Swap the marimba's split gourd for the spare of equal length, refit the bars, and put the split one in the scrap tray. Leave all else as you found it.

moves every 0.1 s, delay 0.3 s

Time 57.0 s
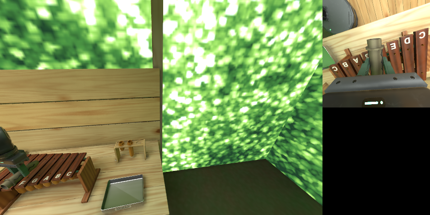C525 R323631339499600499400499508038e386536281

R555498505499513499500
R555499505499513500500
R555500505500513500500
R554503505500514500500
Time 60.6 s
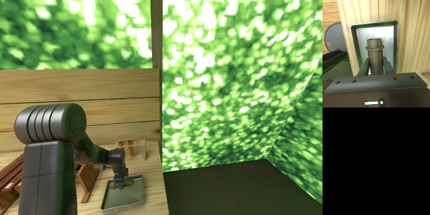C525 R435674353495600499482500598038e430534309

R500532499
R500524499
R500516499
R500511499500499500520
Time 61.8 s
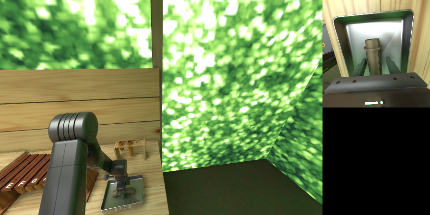C525 R435694353495600499481500598058e427548323

R500486499501500500540
R500474499501500500540
R500463499500500500540
R500455499500500500540
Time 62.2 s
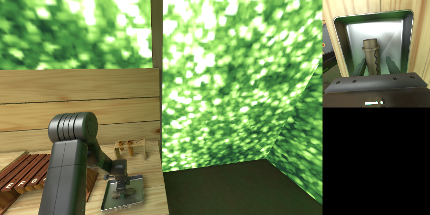C525 R435693353495600499481500598058e427547323

R500452499500500500540
R500454499500500500527
R500460500
R500471500
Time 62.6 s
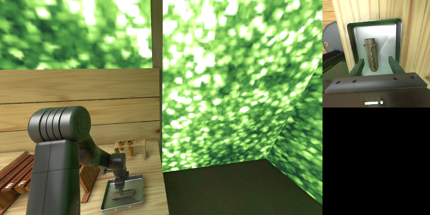C525 R435678353495600500481499598083e429536312

R500482499
R499492499
R499498499
hold
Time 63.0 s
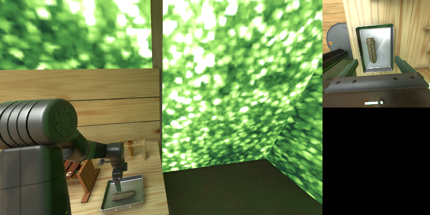C525 R435661353495600500481499598110e432527299

R500499499
hold
hold
R500500499
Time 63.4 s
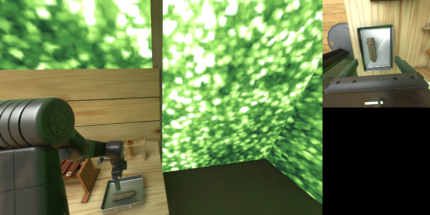C525 R435659353495600499481500598110e432526297

hold
hold
hold
hold
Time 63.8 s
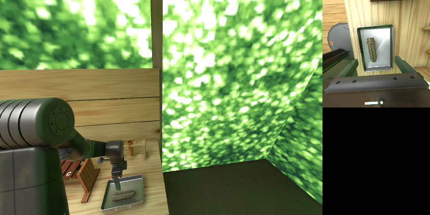C525 R435659353495600499481500598110e432526297

hold
hold
hold
hold
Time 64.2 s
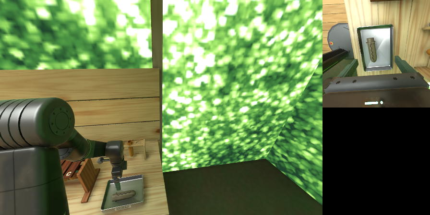C525 R435659353495600499481500598110e432526297

done
